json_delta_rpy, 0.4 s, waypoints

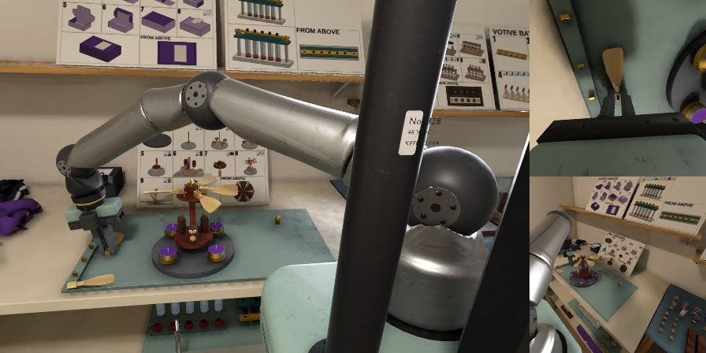R 432 534 824, -2 -17 -98, -8 -98 17, 11. Camera -304 291 1295, 92 -17 -36, -16 -99 4

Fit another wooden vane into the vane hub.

{"arm": {"position": {"x": 18.2, "y": -65.5, "z": 123.1}, "rotation": {"roll": 4.0, "pitch": 0.0, "yaw": 14.8}, "grip": 0.07}}
